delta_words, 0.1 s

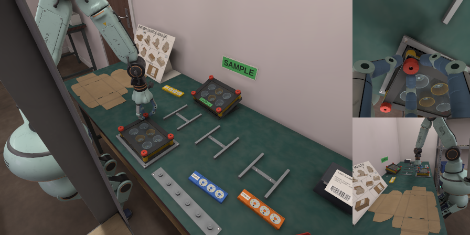R -174 622 758, 1 100 1, 60 0 -80, 32, tips 0 -24 146, 21 12 147, -21 12 147. Base. Camera 694, -2 65 76, 100 4 0

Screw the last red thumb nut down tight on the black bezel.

R right 0 tipnear 1 ccw 27 close 1t500501500i500499500m500500500 B500500500
